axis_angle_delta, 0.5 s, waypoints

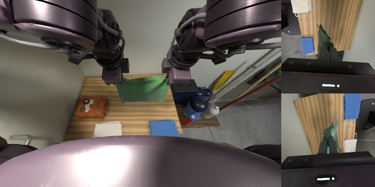R 370 -112 946, 26 0 -97, -97 0 -26, 5. L 370 80 946, 26 0 -97, 97 -1 26, 6. Base. Head 0 58. Camera 123 0 1235, 53 0 -85, 0 -100 0

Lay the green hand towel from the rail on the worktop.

right position: 11.3 -1.7 -8.3; rotation: 0.01 -0.03 -1.00 17.2; gripper: 0.0
left position: 17.0 -2.3 -8.3; rotation: 0.01 -0.03 -1.00 16.9; gripper: 0.7
base: 0.0 0.0 0.0
